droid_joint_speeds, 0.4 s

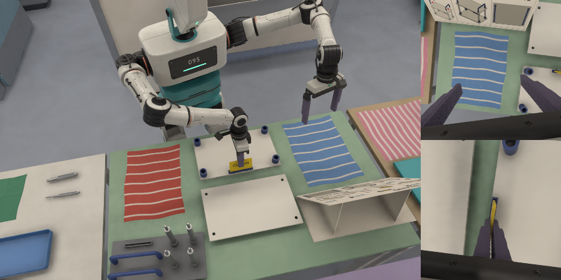R joints 98 -1 -113 84 -91 68 10, 469 49 64, 20 -2 -98, -95 23 -20, 4. L joints 129 59 -121 93 -76 84 -149, 506 372 258, 17 1 -99, 2 -100 0, 128. Torso joints 386. Base. Camera 1022 -284 1142, -55 20 -81, 41 91 -5

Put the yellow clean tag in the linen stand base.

[-0.03, 0.02, 0.02, -0.04, 0.08, 0.03, -0.09, 1.00, 0.00, 0.00, 0.00, 0.00, 0.00, 0.00, 0.00, 0.00, 0.000, 0.000, 0.000, 0.000]
